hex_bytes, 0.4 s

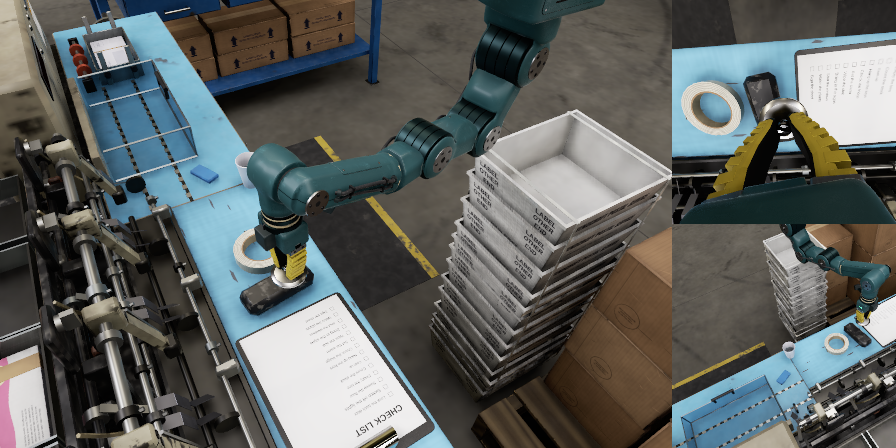R -90 719 568, 1 100 1, 64 0 -77, 12. Camera 827, 0 73 69, 100 0 0

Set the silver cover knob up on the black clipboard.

696B9DA1480F80B6CDEFC
